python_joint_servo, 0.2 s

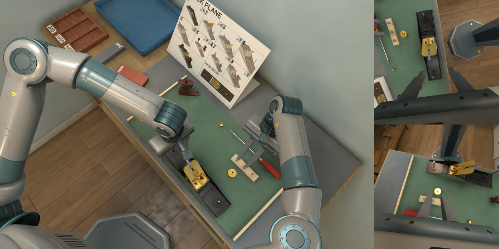R joints 107 28 -111 66 -55 103 -135, 643 -242 123, -41 6 -91, 18 98 -2, 27. L joints 125 10 -110 101 -58 73 -26, 519 -31 167, 0 0 -100, -96 27 0, 80. Torso joints 619. Base. Camera 324 -221 1012, 32 23 -92, 57 -82 0
right.servo_j([1.870, 0.497, -1.932, 1.148, -0.957, 1.805, -2.349])
right.gripper.move(0.027)
left.servo_j([2.176, 0.182, -1.918, 1.765, -1.008, 1.279, -0.453])
left.gripper.move(0.080)
torso.move(0.619)
base.move(0.000, 0.000, 0.000)

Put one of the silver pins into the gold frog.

right.servo_j([1.762, 0.355, -1.929, 0.804, -0.949, 1.892, -2.481])
right.gripper.move(0.021)
left.servo_j([2.176, 0.183, -1.917, 1.765, -1.007, 1.279, -0.453])
